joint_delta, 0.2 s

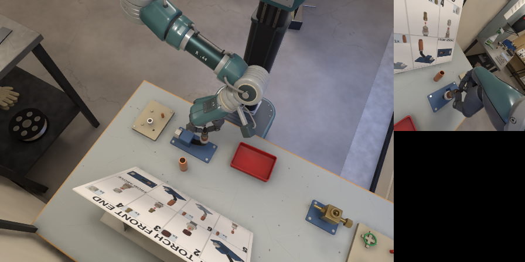R joints 93 9 -106 97 69 -104 143, 510 30 155, 0 0 -100, 56 -83 0, 2, tips 17 34 106, 18 58 108, 7 43 74, -10 40 66, -21 39 60. Torso joints 771. Camera 801 180 863, -36 -21 -91, -50 86 -1

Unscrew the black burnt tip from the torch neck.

R501503499505496504493501t500497500i501496500m500500500r500500499l500500500
